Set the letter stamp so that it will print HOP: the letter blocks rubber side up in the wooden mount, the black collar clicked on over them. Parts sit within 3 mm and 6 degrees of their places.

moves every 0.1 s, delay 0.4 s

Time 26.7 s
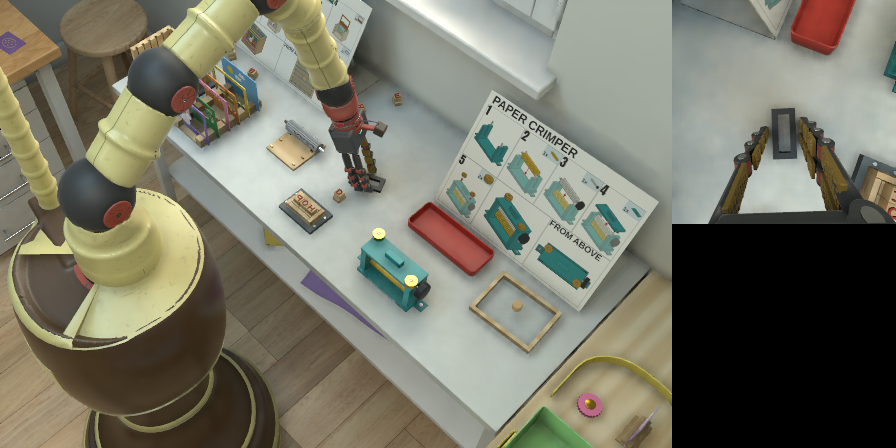C556 R515873535527596489463500407049e463711511

hold
R500499499501500500460
R500499499501500500490
R500499498500500500490
R500499498500500500490
hold
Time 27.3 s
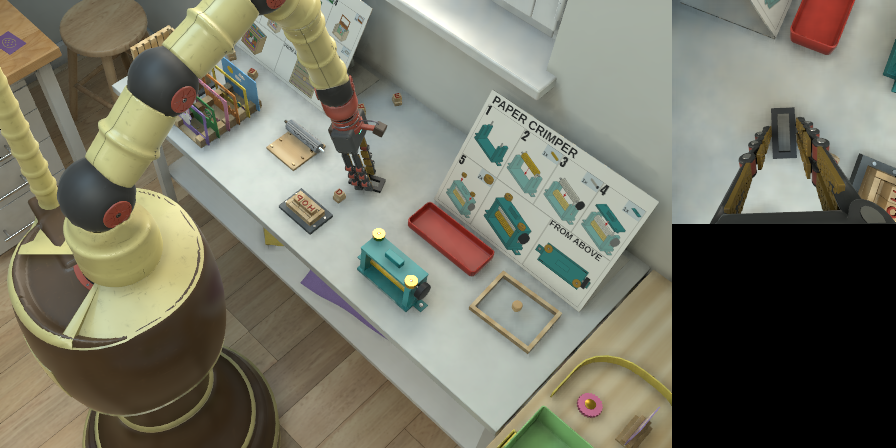C556 R514873536527596489463500407039e463711511

R500490499
R500475498
R493465495500502500500
R481466487500506500500
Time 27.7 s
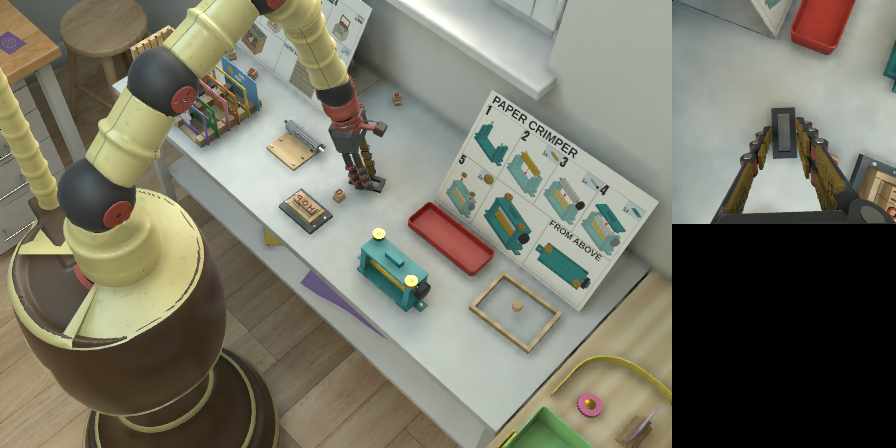C556 R515873536527596489463500407038e463711511

R469473480500510500500
R461480475500513500500
R457488473500515500500
R455495471499515501500
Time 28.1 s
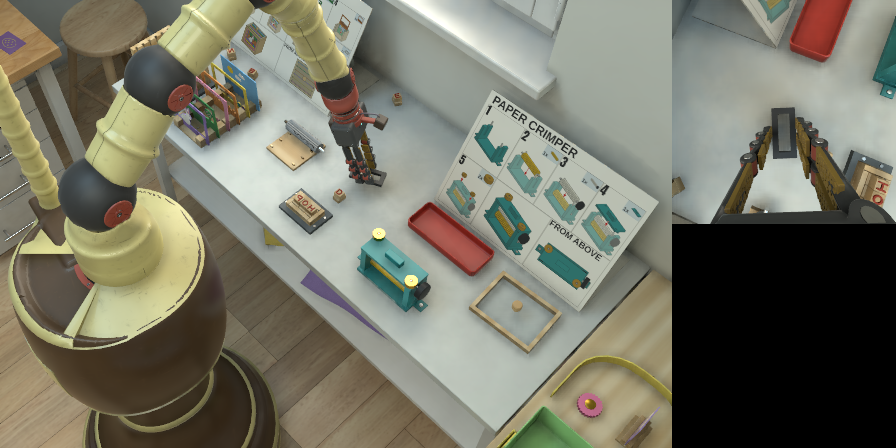C556 R514865535527596489462500407038e460705508

R457501471499515501500
R460506473500514501500
R466510478500512501500
R475512484500509501500
